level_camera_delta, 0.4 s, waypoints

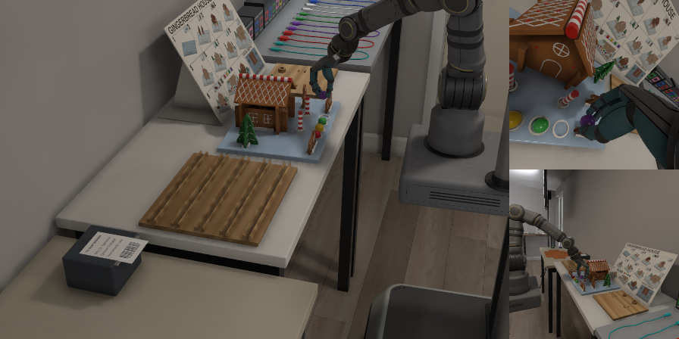R 169 814 1783, 9 99 -9, -72 12 68, 17, tips 13 24 105, 18 54 105, 4 54 105. Base. Camera 1734, -1 51 86, 100 2 0

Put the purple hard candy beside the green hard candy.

R501535479500504500485t501504499i500497499m500498499 B500500500
